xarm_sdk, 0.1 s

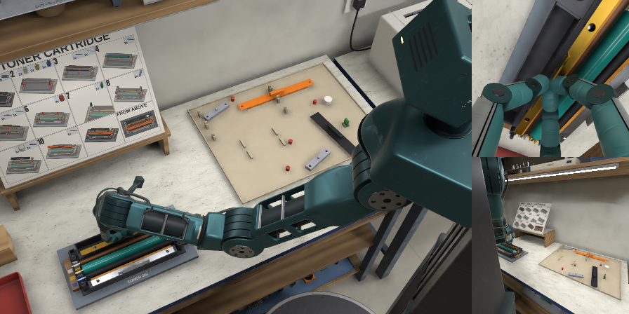R 588 184 80, 4 -2 -100, -86 51 -5, 0, tips 0 -10 153, 6 4 152, -6 4 152. Base. Camera 36 581 1252, 30 -51 -80, -85 -53 3
arm.set_servo_cartesian([587.9, 184.2, 80.1, -177.3, 0.1, -121.0])
arm.set_gripper_position(0)
arm.move_thumb(0.0, -10.0, 153.2)
arm.move_index(6.4, 3.7, 151.8)
arm.move_middle(-6.4, 3.7, 151.6)
base.move(0.0, 0.0, 0.0)

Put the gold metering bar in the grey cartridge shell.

arm.set_servo_cartesian([588.4, 185.0, 76.5, -173.2, 0.0, -121.0])
arm.move_thumb(0.0, 0.7, 147.8)
arm.move_index(-3.2, -1.8, 146.0)
arm.move_middle(2.7, -1.8, 146.2)
base.move(0.1, 0.0, 0.0)
